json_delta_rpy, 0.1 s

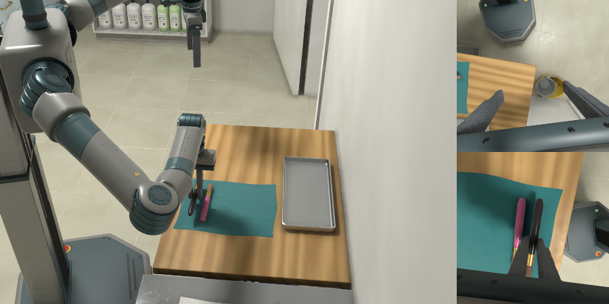R 449 -259 39, 0 0 -100, -94 33 0, 17. L 524 178 300, 0 0 -100, 0 100 0, 128. Camera 300 -1479 1128, 16 78 -60, 98 -21 0

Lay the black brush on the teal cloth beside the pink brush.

{"right": {"position": {"x": -0.6, "y": -0.2, "z": -3.0}, "rotation": {"roll": 0.2, "pitch": -0.1, "yaw": 0.0}, "grip": 0.00}}
